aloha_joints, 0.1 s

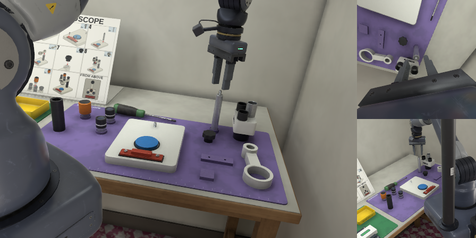R joints 4 59 53 0 68 -153, 657 -36 938, 0 0 -100, 51 86 0, 40. Torso joints 547. Base. Camera -58 -331 1177, 78 46 -43, 54 -84 9
[0.063, 1.031, 0.920, 0.004, 1.193, -2.669, 0.36, 0.547, 0.000, 0.000, 0.000]

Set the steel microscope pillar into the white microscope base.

[0.067, 1.036, 0.918, 0.003, 1.188, -2.679, 0.36, 0.547, 0.000, 0.000, 0.000]
